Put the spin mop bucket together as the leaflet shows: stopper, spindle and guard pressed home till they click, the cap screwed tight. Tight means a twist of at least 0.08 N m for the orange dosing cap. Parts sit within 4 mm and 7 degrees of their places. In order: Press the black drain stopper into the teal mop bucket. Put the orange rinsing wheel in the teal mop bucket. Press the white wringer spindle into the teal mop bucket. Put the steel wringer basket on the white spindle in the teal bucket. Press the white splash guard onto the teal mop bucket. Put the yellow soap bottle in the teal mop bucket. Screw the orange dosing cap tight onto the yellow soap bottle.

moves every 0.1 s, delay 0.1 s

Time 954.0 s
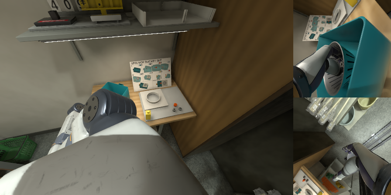C549 R595634187489540591539586467096t515488623i521606624m504606625r487607622l472604602e513619133 L413667357480592533416501446014t514470625i524443625m505441626r490457556l478458551e421606253 E562549

L500487500t500507499i500490500m500491499r500501501l500501501
L500476500t500520499i500478500m500480499r500500503
L500464501t501522499i500475500m501476499r500501504l501502505
L502455503t501515500m501482500r500501503l501501503
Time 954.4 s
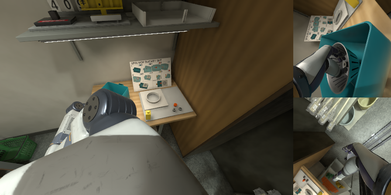C549 R595634187489540591539586467096t515488623i521606624m504606625r487607622l472604602e513619133 L413662357480592533416501446033t514479624i524431625m505430625r490458557l478459552e419604252 E562549

L508451509501498499500i500491500m501492500r500503504l501501506e491490501
L514453516502496498500r500502504e495497506
L520463523505491496500l500501504
L524473528508487495500r500500502l500500502
